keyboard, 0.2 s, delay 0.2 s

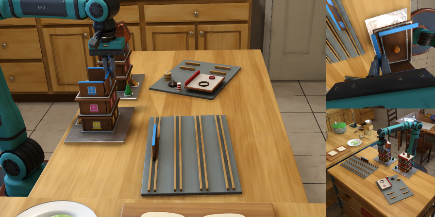R -200 541 1338, 0 100 0, -100 0 9, 8. Base. Camera 1597, -2 45 89, 100 5 0

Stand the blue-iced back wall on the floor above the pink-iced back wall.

> a1 f5
